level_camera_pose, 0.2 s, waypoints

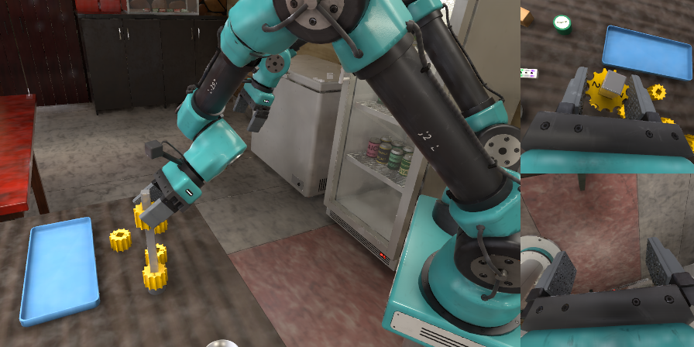R -22 346 1015, -37 93 9, -44 -26 86, 94. L -198 394 578, -72 58 -38, -47 1 88, 49. Camera 602, 2 46 89, 100 -5 0
R495587504463593509456474586094 L450599395428558462453501588049

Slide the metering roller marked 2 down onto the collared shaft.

L451601395421545458453500588047
